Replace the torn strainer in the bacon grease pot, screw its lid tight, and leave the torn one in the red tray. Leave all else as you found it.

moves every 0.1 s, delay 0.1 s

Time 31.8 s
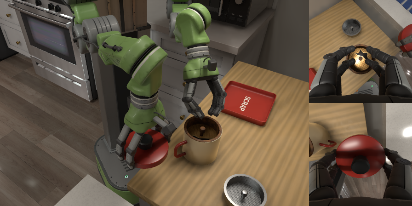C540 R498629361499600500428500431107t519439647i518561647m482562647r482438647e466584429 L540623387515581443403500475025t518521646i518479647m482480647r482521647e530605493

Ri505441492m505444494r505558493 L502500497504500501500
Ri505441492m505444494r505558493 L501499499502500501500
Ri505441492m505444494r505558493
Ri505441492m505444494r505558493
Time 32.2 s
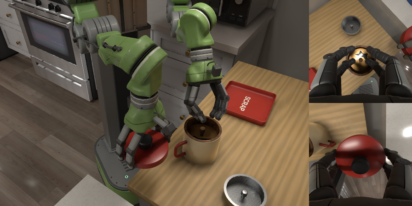C540 R498629361499600500428500431107t519439647i518561647m482562647r482438647e466584429 L541623385513585449403500476026t518521646i518479647m482479647r482521647e531601488

Ri505441492m505444494r505558493
Ri505441492m505444494r505558493
Ri505441492m505444494r505558493 L500504501
Ri505441492m505444494r505558493 L500512501
Ri505441492m505444494r505558493 L499519501
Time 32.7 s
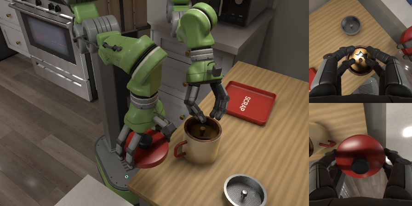C540 R498629361499600500428500431107t519439647i518561647m482562647r482438647e466584429 L541624385513585449403500476026t518521646i518479647m482479647r482521647e531602488

Ri505441492m505444494r505558493 L499523502
Ri505441492m505444494r505558493 L499522501
Ri505441492m505444494r505558493 L499519501
Rt497536499i505441492m505444494r505558493 L499511501
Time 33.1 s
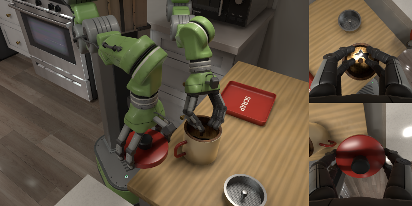C540 R498629361499600500428500431107t519439647i518561647m482562647r482438647e466584429 L540633385513585449403500476026t518521646i518479647m482479647r482521647e531606490

Ri505441492m505444494r505558493 L500504502
Ri505441492m505444494r505558493
Ri505441492m505444494r505558493
Ri505441492m505444494r505558493
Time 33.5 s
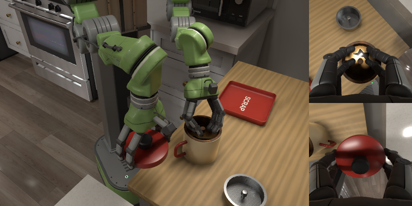C540 R498629361499600500428500431107t518439647i518561647m482562647r482438647e466584429 L540636385513585449403500476026t518521646i518479647m482479647r482521647e531608490

Ri505441492m506444494r505558493 L500500501t500496500i500505500m500505500r500495500
Ri505441492m506444494r505558493 L500501501
Ri505441492m506444494r505558493 L500501501t500496500i500505500m500506500r500495500
Ri505441492m506444494r505558493 Lt500496500i500506500m500506500r500495500
Ri505441492m506444494r505558493 Lt500496500i500505500m500506500r500495500
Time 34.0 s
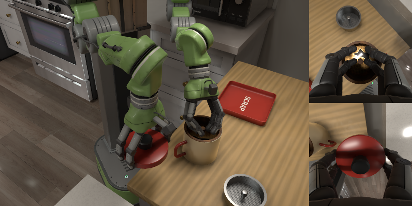C540 R498629361499600500428500431107t518439647i518561647m482562647r482438647e466584429 L540637385513585449403500476017t518517646i518484647m482485647r482516647e531608490

Ri505441492m506444494r505558493 Lt500496500i500506500m500501500r500495500
Ri505441492m506444494r505558493 Lt500496500i500506499r500500499
Ri505441492m506444494r505558493 Lt500496500i500506500r500500499
Ri505441492m506444494r505558493 Lt500496500i500505500m500501499
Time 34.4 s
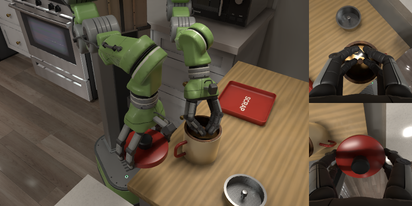C540 R498629361499600500428500431107t518439647i518561647m482562647r482438647e466584429 L540636385513585449403500476005t518512646i518491647m482485647r482515647e531608490

Ri505441492m506444494r505558493 Lt500496500i500505500
Ri505441492m506444494r506558493 Lt500496500i500503500
Ri505441492m506444494r506558493 Lt500496500
Ri506441492m506444494r506558493 Lt500498499i500504498m500505499r500496499
Ri506441492m506444494r506558493 Lt500498498i500506497m500506498r500494498
Ri506441492m506444494r506558493 Lm500506498
Ri506441492m506444494r506558493
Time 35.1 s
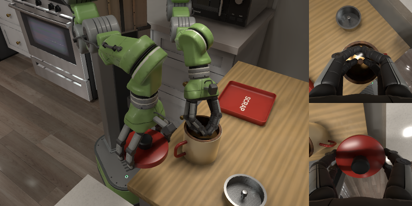C540 R498629361499600500428500431107t518439647i518561647m482562647r482438647e466584429 L540637385513585449403500476000t518508646i518495647m482486647r482515647e531608490

Ri506441492m506444494r506558493 Li500505498
Ri506441492m506444494r506558493e501499499 L500495501e500504496
Ri506441492m506444494r506558493 L500489501
Ri506441492m506444494r506558493 L500481501
Ri506441492m506444494r506558493 L500474502
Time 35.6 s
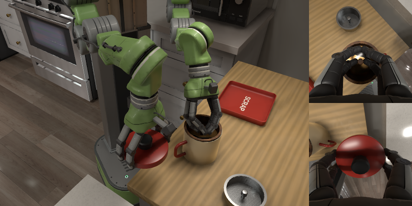C540 R498629362499600500428500431107t518439647i518561647m482562647r482438647e466584430 L540635385513585449403500476000t518508646i518495646m482486647r482515646e531609490

Ri506441492m506444494r506558493 L502472504500499500500
Ri506441492m506444494r506558493 L506472508500497500500
Ri506441492m506444494r506558493 L512479515500493500500
Ri506441492m506444494r506558493 L520489524500489500500
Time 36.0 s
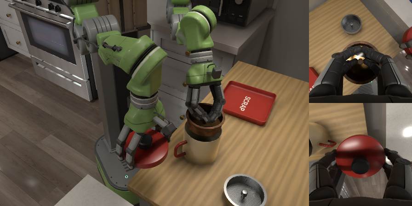C540 R498629361499600500428500431107t518439647i518561647m482562647r482438647e466583430 L542623386514585449403500474000t518508646i518495646m482486647r482515646e531604488

Ri506441492m506444494r506558493 L526496530500486500500
Ri506441492m506444494r506558493 L527500533500483500500i500504498
Ri506441492m506444494r506558493 L527504533500481499500
Ri506441492m506444494r506558493 L527507532501480499500t500498499
